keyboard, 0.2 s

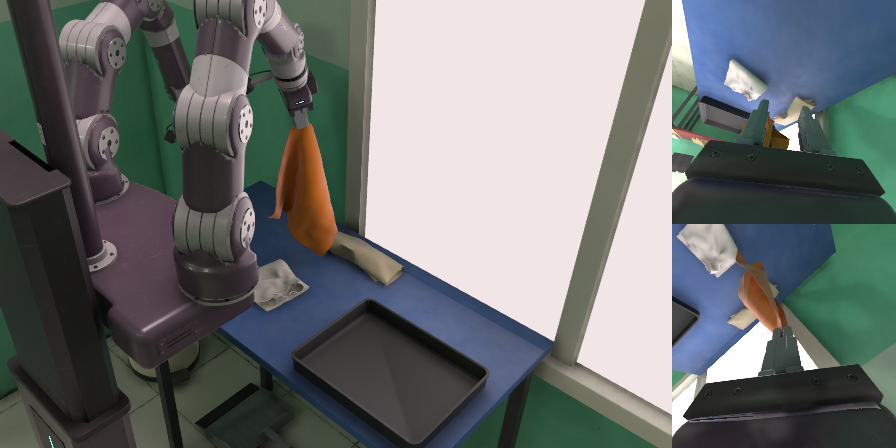R -65 661 1309, 11 91 40, -36 -34 87, 2. L -239 852 1410, 43 87 -24, 37 8 93, 42. Base. Camera 1041, 1 58 82, 100 -1 0

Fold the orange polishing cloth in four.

R> d3 s1 i1 e7 j2 z3 L> d6 e2 l2
